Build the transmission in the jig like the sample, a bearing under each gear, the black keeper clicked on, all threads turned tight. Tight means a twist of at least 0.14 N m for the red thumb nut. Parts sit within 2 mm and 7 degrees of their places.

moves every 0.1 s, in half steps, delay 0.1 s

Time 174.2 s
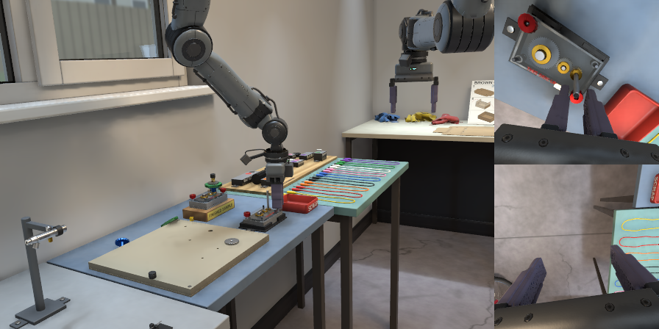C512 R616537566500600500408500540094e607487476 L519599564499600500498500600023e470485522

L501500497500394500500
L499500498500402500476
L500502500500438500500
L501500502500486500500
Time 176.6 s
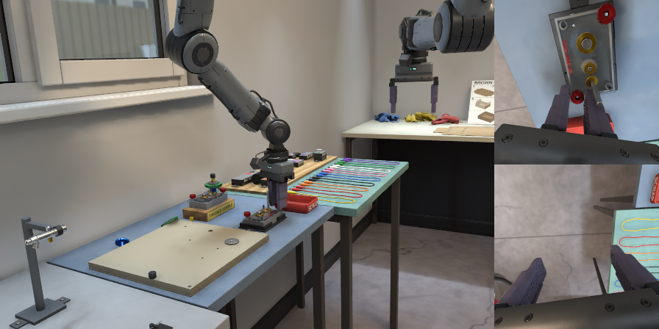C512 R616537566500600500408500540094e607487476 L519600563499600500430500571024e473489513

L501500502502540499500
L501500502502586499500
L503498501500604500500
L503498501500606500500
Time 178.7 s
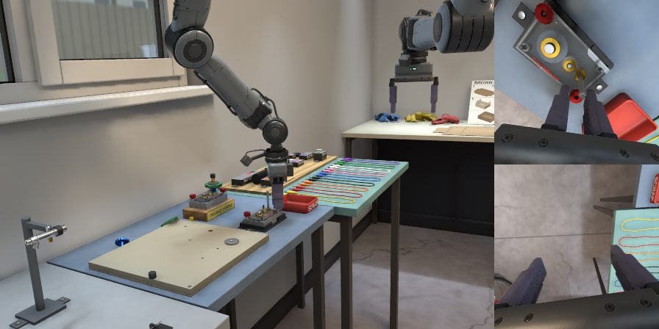C512 R616537566500600500408500540094e607487476 L520600563499600500477500597023e471486520

L500500500500402500476
L499502498500438500500
L500502500500484500500
L501500502503540501500
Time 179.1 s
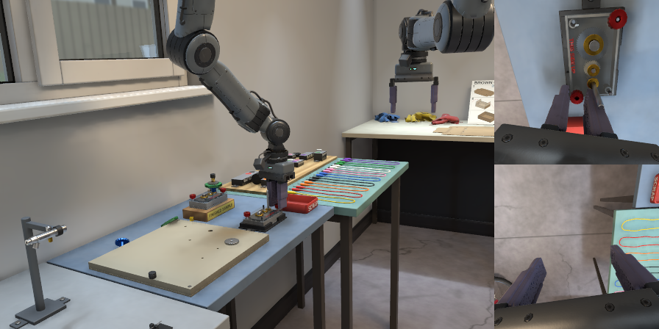C512 R616537566500600500408500540094e607487476 L519600563500600499427500569023e473489513

L501498502502586499500
L501498502500604500500
L503498501500608500500
L502500499500608500500
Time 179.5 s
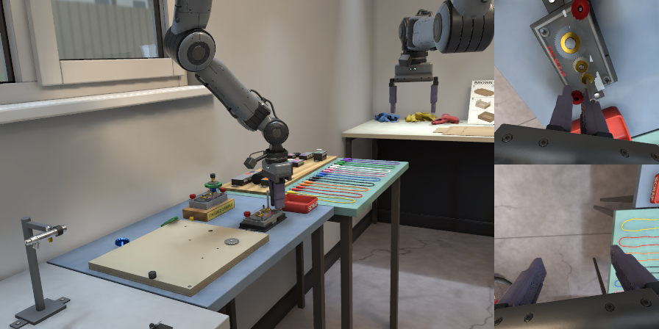C512 R616537566500600500408500540094e607487476 L519600564499600501483499598016e470485523

L502500499500606500500
L502498499500604500500
L502498499500598500510
L502500499500562500507
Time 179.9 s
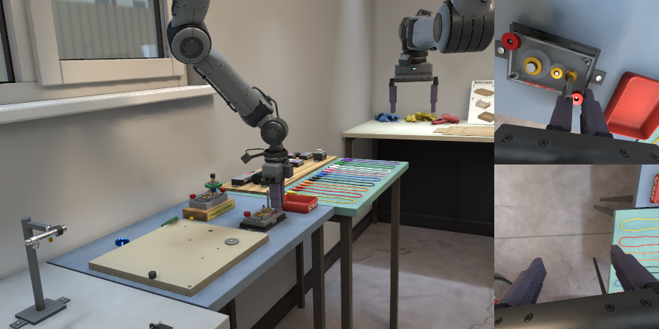C512 R616537566500600500408500540094e607487476 L519600564500600501560499580016e469480533

L502500499500516500500
L501498497500460500500
L499500498500414500500
L499502498500396500500
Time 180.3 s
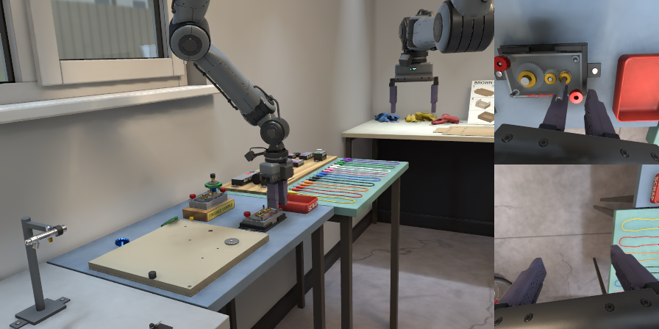C512 R616537566500600500408500540094e607487476 L520599564500600501556499583024e469481530

L500500500500392500500
L499500503500394500500
L498500501500394500500
L499500498500394500500
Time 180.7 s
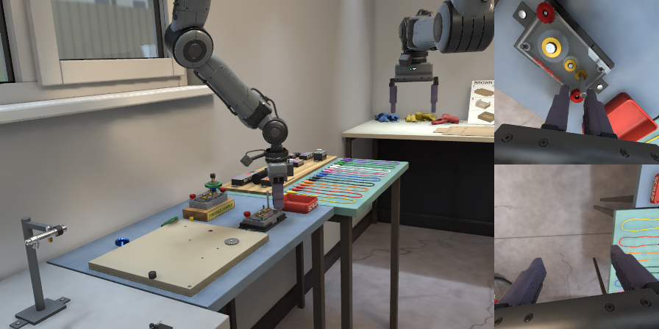C512 R616537566500600500408500540094e607487476 L520600564500600500477500597023e471486520

L499500498500402500476
L500502500501438502500
L501502502501486502500
L502500504500542500500
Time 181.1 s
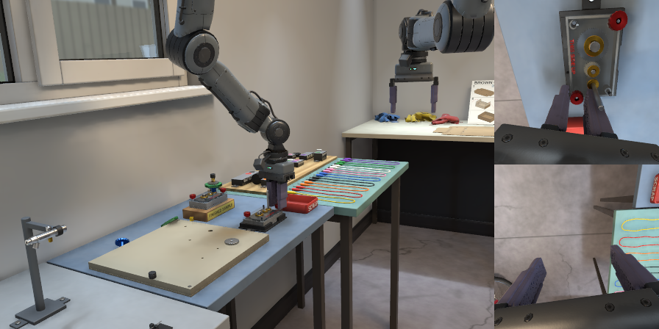C512 R616537566500600500408500540094e607487476 L520600563499600500427499569023e473489514

L499498503500586500500
L500498500500604500500
L500500500500606500500
L502500499500606500500
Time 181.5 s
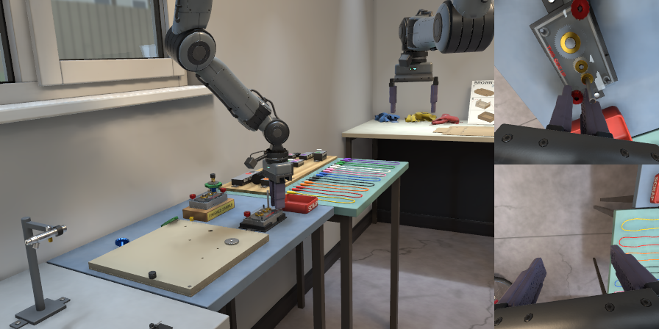C512 R616537566500600500408500540094e607487476 L519600564499600501483499599017e470485524

L502500499500606500500
L502498499500606500500
L502498499500598500510
L501500497500562500507
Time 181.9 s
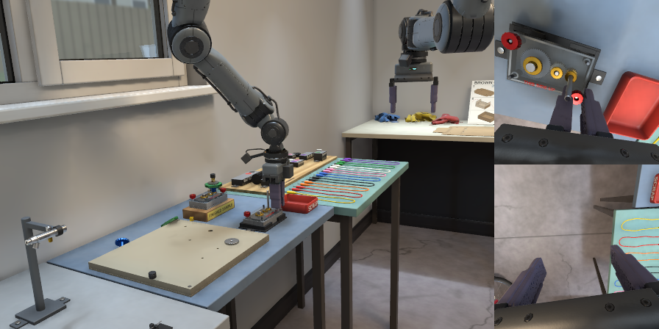C512 R616537566500600500408500540094e607487476 L519600564500600501560499580016e469480533

L501500497500516500500
L501500497500458500500
L502500499500414500500
L500500500500396500500
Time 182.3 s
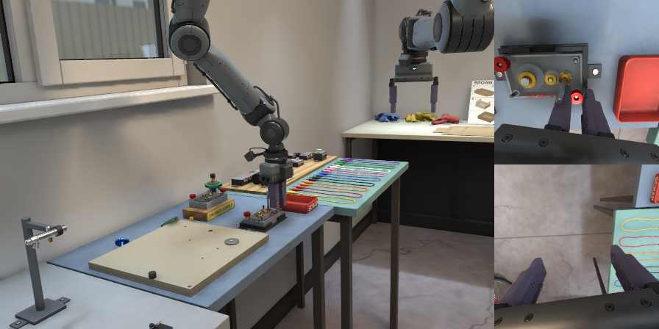C512 R616537566500600500408500540094e607487476 L520600563500600501556499583023e469481531

L498500501500394500500
L498500501500394500500
L500500500500394500500
L500500500500394500500
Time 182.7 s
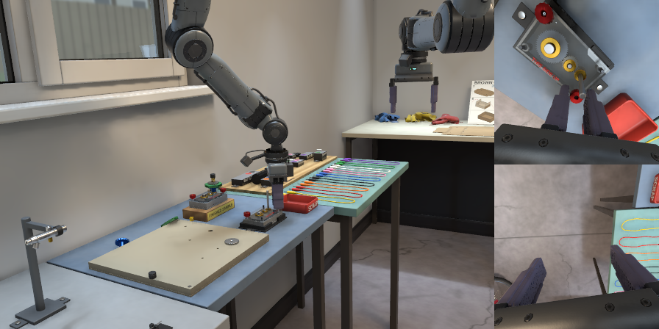C512 R616537566500600500408500540094e607487476 L520600564500600500477500597023e471486520

L500500500500402500476
L499500498500438500500
L500500500500484500500
L499500503503542501500
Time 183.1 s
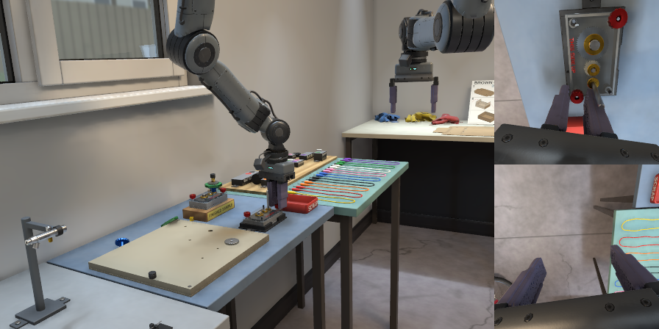C512 R616537566500600500408500540094e607487476 L520600563500600499427500569023e473489514

L499500503502586499500
L501500502500604500500
L503500501500608500500
L503500501500606500500
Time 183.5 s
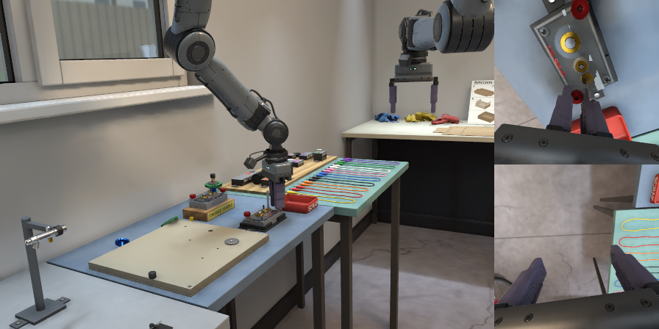C512 R616537566500600500408500540094e607487476 L519600564500600500483499599016e470485524

L502500499500604500500
L502500499500606500500
L502500499500598500500
L502500499500560500500
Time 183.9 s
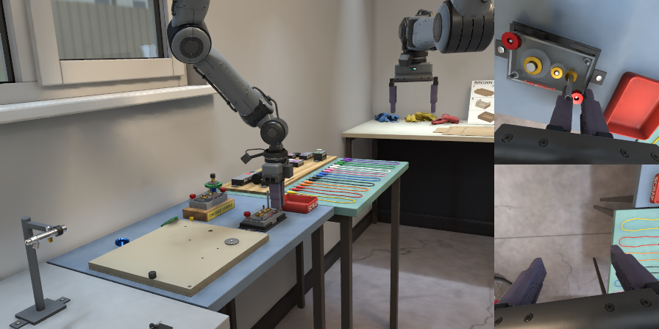C512 R616537566500600500408500540094e607487476 L519600564500600500560500580016e469480534

hold
hold
L501500497500502500510
L501500497500496500507
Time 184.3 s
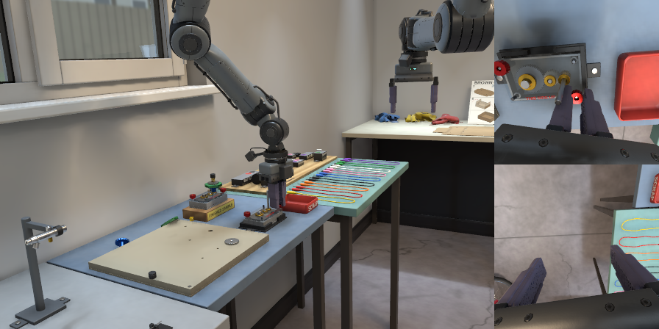C512 R616537566500600500408500540094e607487476 L519600564500600500573500569016e470479535

L502500499500458500500
L502500499500414500500
L499500498500396500500
L497500499500394500500
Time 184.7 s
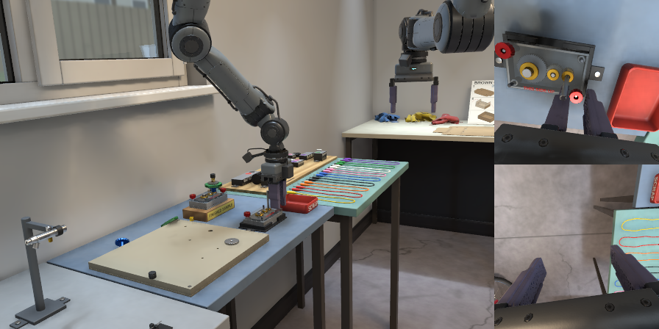C512 R616537566500600500408500540094e607487476 L520600563500600500537500593023e469483528

L498500501501394502500
L500500500501394502500
L500500500500396500500
L498502501500402500476
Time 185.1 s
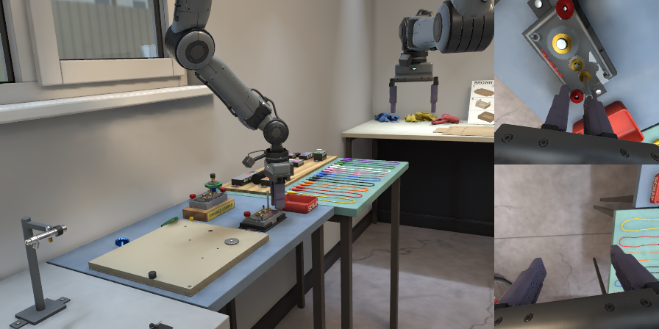C512 R616537566500600500408500540094e607487476 L520600563499600500457500590023e471487518

L500502500500438500500
L502500499502484499500
L499498503503542501500
L501500502500586500500
